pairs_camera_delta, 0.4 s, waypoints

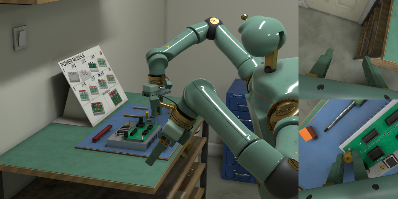R 29 51 1951, 0 96 28, -72 20 -66, 18. L 12 148 1319, -54 76 36, 25 -27 93, 60. Camera 702, 1 -96 -29

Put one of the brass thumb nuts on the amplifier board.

R: position x=-4 y=+17 z=+3 rotation rx=-0.1 ry=-3.5 rz=-0.6 grip=-9 | L: position x=+0 y=+0 z=+0 rotation rx=+0.5 ry=+0.0 rz=+0.2
